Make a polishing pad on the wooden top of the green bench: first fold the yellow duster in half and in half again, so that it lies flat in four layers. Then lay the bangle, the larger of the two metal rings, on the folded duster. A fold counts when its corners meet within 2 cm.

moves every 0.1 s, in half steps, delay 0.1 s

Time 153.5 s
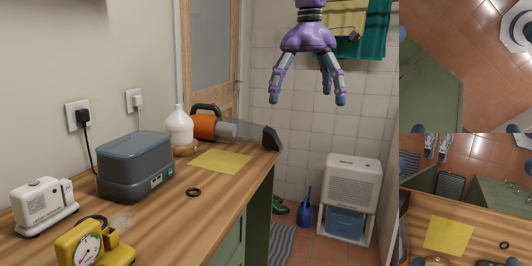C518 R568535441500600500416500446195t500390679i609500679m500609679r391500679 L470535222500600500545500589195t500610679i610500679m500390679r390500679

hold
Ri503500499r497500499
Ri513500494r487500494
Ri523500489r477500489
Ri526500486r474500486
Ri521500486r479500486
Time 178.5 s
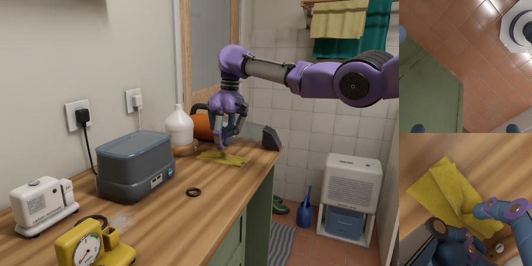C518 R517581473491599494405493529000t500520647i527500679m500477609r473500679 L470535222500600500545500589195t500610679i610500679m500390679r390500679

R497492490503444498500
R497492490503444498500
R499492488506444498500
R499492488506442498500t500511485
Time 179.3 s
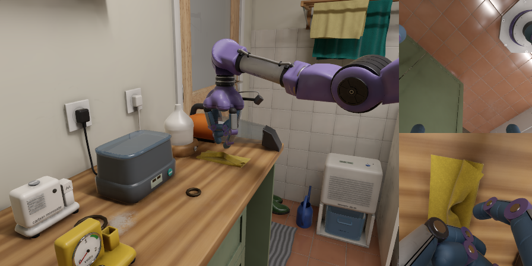C518 R517577468498600496416496446000t500520647i527500679m500477609r473500679 L470535222500600500545500589195t500610679i610500679m500390679r390500679

R496492488505442496500
R497492490504444499500
R498494491504452499500t500511485
R500496493504462499500
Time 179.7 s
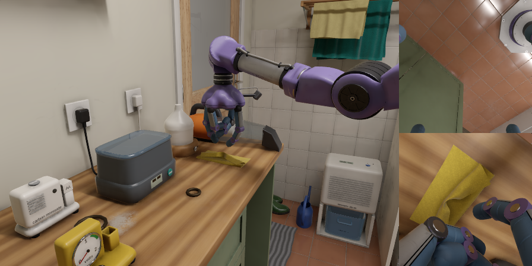C518 R516576466500600500443500418000t500520647i527500679m500477610r473500679 L470535222500600500545500589195t500610679i610500679m500390679r390500679

R499498496502478499500t500511485
hold
hold
hold
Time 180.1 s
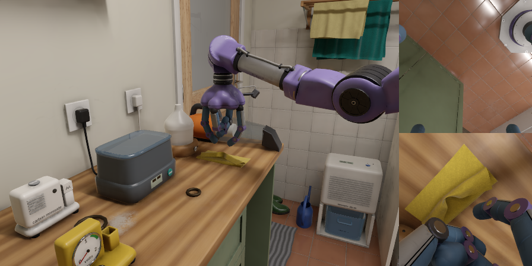C518 R516576466500600500448500415000t500520647i527500679m500477609r473500679 L470535222500600500545500589195t500610679i610500679m500390679r390500679

R494518502500502500500t500510486
R489538506
R485554506500504500500
R484556509t500511485
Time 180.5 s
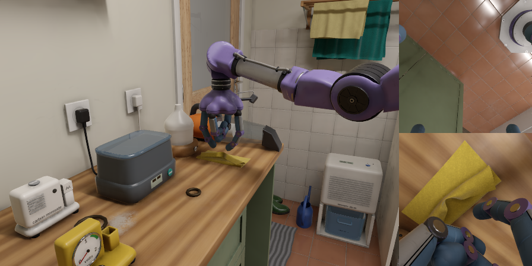C518 R514584467500600499446500416000t500520647i527500679m500477609r473500679 L470535222500600500545500589195t500610679i610500679m500390679r390500679

R490548507
R495532504t500511485
R498520501t500510485
R498516501
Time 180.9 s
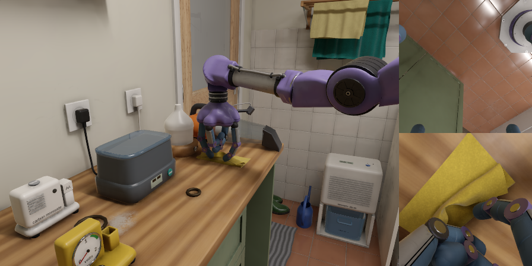C518 R513590468500600500446500416000t500520646i527500679m500477609r473500679 L470535222500600500545500589195t500610679i610500679m500390679r390500679

hold
Rt500510486
Rt500511487
hold
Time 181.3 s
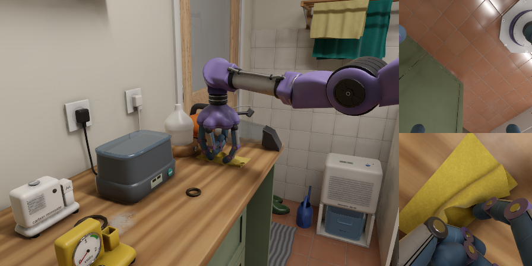C518 R513591468500600500446500416000t500520648i527500679m500476609r473500679 L470535222500600500545500589195t500610679i610500679m500390679r390500679

Rt500511485
R500502500
hold
R500502500
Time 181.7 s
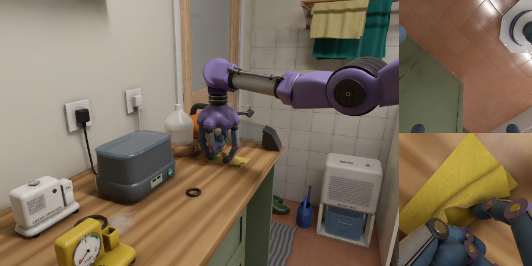C518 R513591468500600500446500416000t500520647i527500678m500477610r473500678 L470535222500600500545500589195t500610679i610500679m500390679r390500679

hold
hold
R506502495500514500500
R511502492500530500500
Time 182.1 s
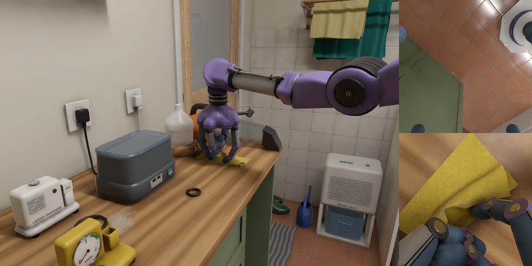C518 R513591467500600500443500418000t500520648i527500678m500477609r473500678 L470535222500600500545500589195t500610679i610500679m500390679r390500679

R517502490500542500500
R520502487500550500500
R522502486500552500500
R522502486499552498500t500510485
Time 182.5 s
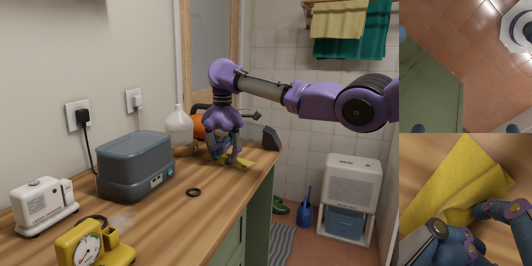C518 R517591465500600501419500442000t500520647i526500678m500477610r473500678 L470535222500600500545500589195t500610679i610500679m500390679r390500679

R522502486497554500500i501500501
R522502486497554500500
R525502484500552500500
R529502481500552500500t500510486
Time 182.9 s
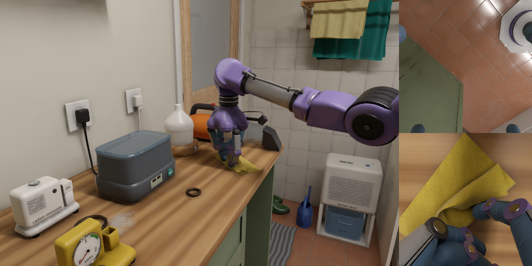C518 R522591462500600501403500477000t500520647i526500678m500476609r473500678 L470535222500600500545500589195t500610679i610500679m500390679r390500679

R530502480499552498500t500511486
R532502479497554500500
R532502479497552500500
R533502481499552498500t500511485
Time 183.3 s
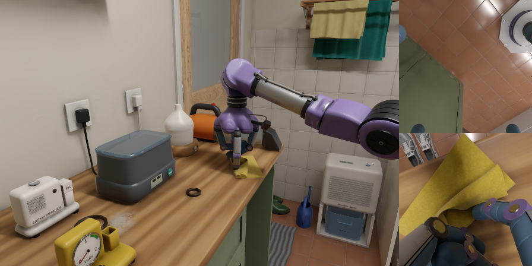C518 R528591457500600500401500516000t500520647i526500678m500477609r473500678 L470535222500600500545500589195t500610679i610500679m500390679r390500679

R530502480499550498500t500510485
R532502479498544501500
R536502481498528501500
R539502481499512498500
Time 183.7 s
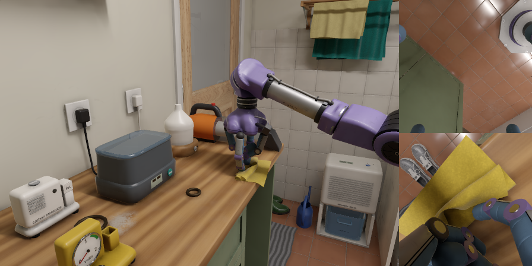C518 R536591452499600501411499545000t500520646i526501678m500477609r473500678 L470535222500600500545500589195t500610679i610500679m500390679r390500679

R539502481t500510486
R540502480
R535502484t500511486
R528502487
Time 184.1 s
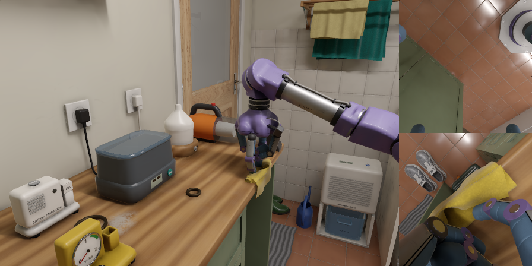C518 R543591449500600501411499546000t500520647i526501678m500476609r473500679 L470535222500600500545500589195t500610679i610500679m500390679r390500679

R517502493
Rt500510485
hold
hold
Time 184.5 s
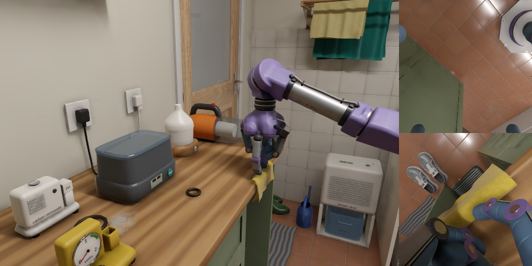C518 R545591448500600500411500546000t500520646i526501678m500477609r473500678 L470535222500600500545500589195t500610679i610500679m500390679r390500679

Rt500510486
hold
Rt500510486
R500502500
